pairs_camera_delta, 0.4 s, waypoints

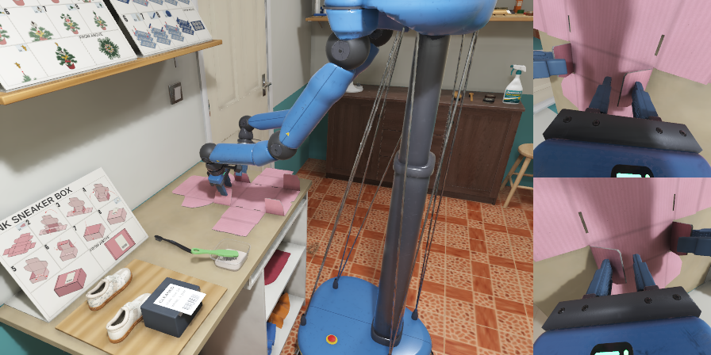R -115 -19 1672, -12 99 6, -34 1 -94, 38. L -170 46 1549, 19 62 77, -31 78 -55, 38. Base. Camera 807, -3 -89 -46

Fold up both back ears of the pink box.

R: position x=-9 y=+37 z=-8 rotation rx=-2.3 ry=-0.4 rz=+0.9 grip=-1 | L: position x=+10 y=+14 z=+35 rotation rx=+2.2 ry=+0.4 rz=-0.8 grip=-1 | base forward=+0 left=+0 turn_left=+0.0
